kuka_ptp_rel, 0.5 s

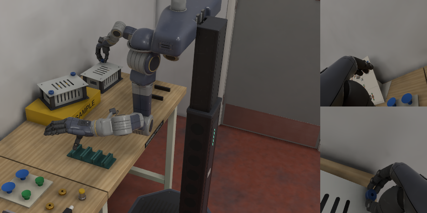R joints 54 42 -64 86 20 -73 32, 569 -322 956, 0 1 -100, 95 -32 -1, 17, tips 14 32 124, 24 64 125, 6 64 125, -10 42 57, -22 42 52. L joints 73 4 25 116 72 -87 -59, 262 518 1077, 61 21 -77, -72 -26 -64, 96, tips 15 12 123, 21 -106 124, 4 -106 125, -13 -107 122, -28 -104 102. Torso joints 681. Base. Camera -512 1530 2009, 31 -79 -54, -92 -39 4

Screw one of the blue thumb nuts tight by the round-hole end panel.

R: PTP_REL {A1 -20.50, A2 4.70, A3 8.22, A4 -12.83, A5 -16.51, A6 -25.86, A7 48.09}
R: GRIP(1.9)
R: SET_thumb({thumb_x -1.4, thumb_y -8.0, thumb_z 4.0})
R: SET_index({index_x 0.7, index_y 3.3, index_z 1.3})
R: SET_middle({middle_x 0.2, middle_y 4.2, middle_z 1.9})
R: SET_ring({ring_x 0.1, ring_y 1.0, ring_z -1.0})
L: PTP_REL {A1 0.11, A2 0.04, A3 0.09, A4 0.12, A5 0.11, A6 -0.20, A7 0.09}
